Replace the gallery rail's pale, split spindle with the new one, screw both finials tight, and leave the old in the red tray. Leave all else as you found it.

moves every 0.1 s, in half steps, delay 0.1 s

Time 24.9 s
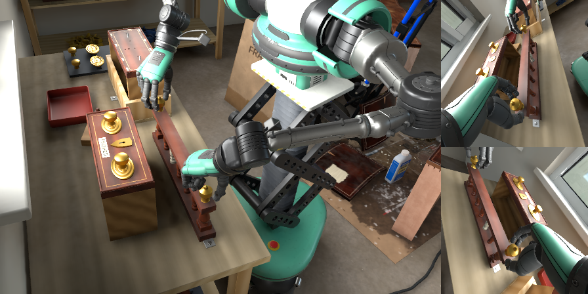C540 R468655482501600500445501416038t515520624i524573625m506574625r490540566l478539560e459580582 L501655400500600500573500432038t516480624i524427626m506426625r490460566l478461559e598597404

R499500498500616500500 L500502500499614498500
R500502500500618500500e510488382 L500502500499618498500
R501500502502618499500 L498500501500618500500e385490521
R501500502502620499500t500502500i500498500m500498500 L500498500497618499500t499498500i500504499m500502500
R501500502503620498500t500505500i500496500m500496500e521516406 L500498500497620499500t499496500i500507499m500505500
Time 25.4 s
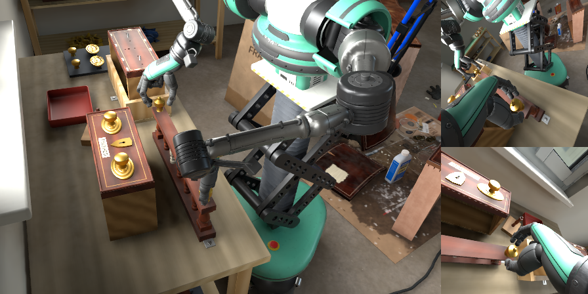C540 R467655481500600499400500508038t515520624i524573625m506574625r490540566l478539560e459577556 L501656400499600501476501403038t516479624i524427626m506426625r490460566l478461560e570598405

R503502501503612498500m500496500e528500420 L500500500496612497500i500506500
R503500501502570499500t500504500i500496500m500496500 L499498498496570497500t500496500i500504500m500505500
R503498501502526499500t500504500i500496500m500496500 L502498499496526497500t500502500i500504500m500505500
Rt500501500m500496500 Li500505500m500505500
Rt500499500i500496500m500496500 Lm500505500
